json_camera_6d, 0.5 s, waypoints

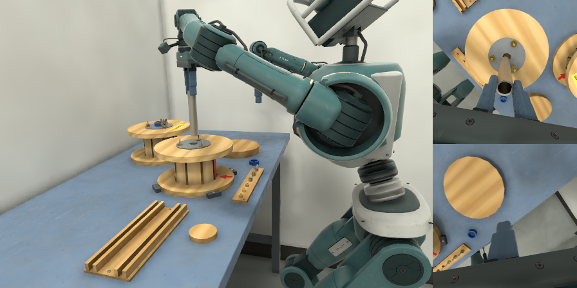R 179 -187 1356, 4 96 28, 73 -22 65, 0. L -79 -167 1005, 4 96 28, -41 -24 88, 25. Base. Camera 424, -5 -96 -28
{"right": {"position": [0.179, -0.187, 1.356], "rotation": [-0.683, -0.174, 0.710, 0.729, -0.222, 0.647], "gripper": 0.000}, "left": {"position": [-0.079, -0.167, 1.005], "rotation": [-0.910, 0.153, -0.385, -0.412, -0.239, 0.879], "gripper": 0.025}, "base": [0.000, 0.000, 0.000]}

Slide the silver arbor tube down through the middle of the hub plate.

{"right": {"position": [0.179, -0.187, 1.356], "rotation": [-0.683, -0.174, 0.710, 0.729, -0.221, 0.647], "gripper": 0.000}, "left": {"position": [-0.081, -0.074, 1.037], "rotation": [-0.907, 0.149, -0.395, -0.420, -0.227, 0.879], "gripper": 0.000}, "base": [0.000, 0.000, 0.000]}
